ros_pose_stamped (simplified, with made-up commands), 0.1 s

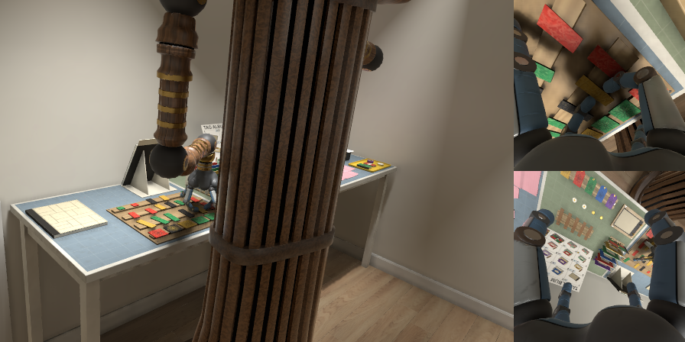R 534 -402 1246, 0 0 -100, 0 100 0, 195, tips 0 -110 179, 109 0 179, 0 109 179, -109 0 179. L 396 -28 814, 0 0 -100, 14 -99 0, 28, tips 0 23 162, 145 0 159, 0 -24 163, -145 0 159. Base. Camera -936 681 1470, 77 -56 -29, -56 -82 11
right_pose: {position: {x: 0.5339, y: -0.4018, z: 1.2463}, orientation: {x: 0.000, y: -1.000, z: -0.001, w: 0.001}}
right_gripper: {position: 0.1954}
right_thumb: {thumb_x: 0.0000, thumb_y: -0.1096, thumb_z: 0.1789}
right_index: {index_x: 0.1094, index_y: 0.0000, index_z: 0.1790}
right_middle: {middle_x: 0.0000, middle_y: 0.1094, middle_z: 0.1790}
right_ring: {ring_x: -0.1094, ring_y: 0.0000, ring_z: 0.1790}
left_pose: {position: {x: 0.3960, y: -0.0277, z: 0.8143}, orientation: {x: 0.997, y: 0.071, z: 0.000, w: 0.000}}
left_gripper: {position: 0.0279}
left_thumb: {thumb_x: 0.0000, thumb_y: 0.0231, thumb_z: 0.1622}
left_index: {index_x: 0.1445, index_y: 0.0000, index_z: 0.1590}
left_middle: {middle_x: 0.0000, middle_y: -0.0244, middle_z: 0.1627}
left_ring: {ring_x: -0.1446, ring_y: 0.0000, ring_z: 0.1589}
base: {forward: 0.0000, left: 0.0000, turn_left: 0.000}

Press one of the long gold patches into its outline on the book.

right_pose: {position: {x: 0.5343, y: -0.4020, z: 1.2462}, orientation: {x: 0.000, y: -1.000, z: 0.000, w: 0.001}}
left_pose: {position: {x: 0.3959, y: -0.0274, z: 0.8146}, orientation: {x: 0.997, y: 0.071, z: 0.000, w: -0.002}}
left_gripper: {position: 0.0304}
left_thumb: {thumb_x: 0.0000, thumb_y: 0.0250, thumb_z: 0.1631}
left_index: {index_x: 0.1465, index_y: 0.0000, index_z: 0.1575}
left_middle: {middle_x: 0.0000, middle_y: -0.0248, middle_z: 0.1632}
left_ring: {ring_x: -0.1465, ring_y: 0.0000, ring_z: 0.1575}
base: {forward: 0.0001, left: -0.0001, turn_left: 0.000}
